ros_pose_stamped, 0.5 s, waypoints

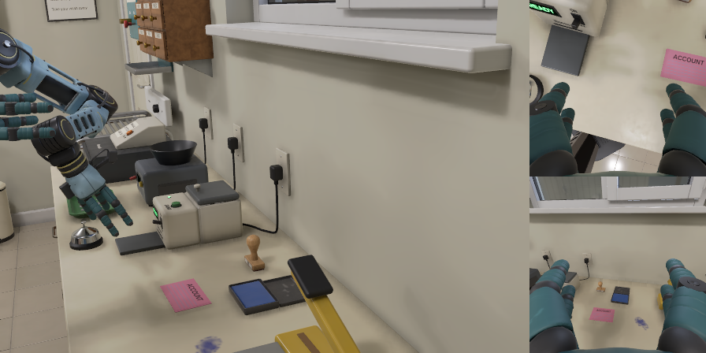R 453 -28 1291, 57 82 -7, 82 -57 0, 112, tips 19 -66 131, 19 66 131, -19 66 131, -19 -66 131. L 327 252 1003, 21 36 -91, 87 -50 0, 112, tips 18 66 131, 19 -65 131, -19 -66 131, -19 66 131. Camera 1165 -709 1447, -41 87 -29, 91 41 -5
right_pose: {position: {x: 0.4534, y: -0.0284, z: 1.2907}, orientation: {x: -0.648, y: -0.341, z: -0.604, w: 0.316}}
right_gripper: {position: 0.1117}
right_thumb: {thumb_x: 0.0186, thumb_y: -0.0658, thumb_z: 0.1312}
right_index: {index_x: 0.0186, index_y: 0.0657, index_z: 0.1312}
right_middle: {middle_x: -0.0186, middle_y: 0.0657, middle_z: 0.1312}
right_ring: {ring_x: -0.0186, ring_y: -0.0657, ring_z: 0.1312}
left_pose: {position: {x: 0.3270, y: 0.2517, z: 1.0029}, orientation: {x: -0.845, y: -0.489, z: -0.186, w: 0.108}}
left_gripper: {position: 0.1117}
left_thumb: {thumb_x: 0.0183, thumb_y: 0.0657, thumb_z: 0.1310}
left_index: {index_x: 0.0186, index_y: -0.0655, index_z: 0.1310}
left_middle: {middle_x: -0.0186, middle_y: -0.0657, middle_z: 0.1310}
left_ring: {ring_x: -0.0186, ring_y: 0.0657, ring_z: 0.1308}

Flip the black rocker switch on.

right_pose: {position: {x: 0.4533, y: -0.0281, z: 1.2908}, orientation: {x: -0.647, y: -0.341, z: -0.604, w: 0.316}}
left_pose: {position: {x: 0.3293, y: 0.2433, z: 1.0090}, orientation: {x: -0.846, y: -0.489, z: -0.186, w: 0.108}}
left_thumb: {thumb_x: 0.0183, thumb_y: 0.0661, thumb_z: 0.1309}
left_index: {index_x: 0.0186, index_y: -0.0659, index_z: 0.1309}
left_middle: {middle_x: -0.0186, middle_y: -0.0662, middle_z: 0.1308}
left_ring: {ring_x: -0.0186, ring_y: 0.0660, ring_z: 0.1308}
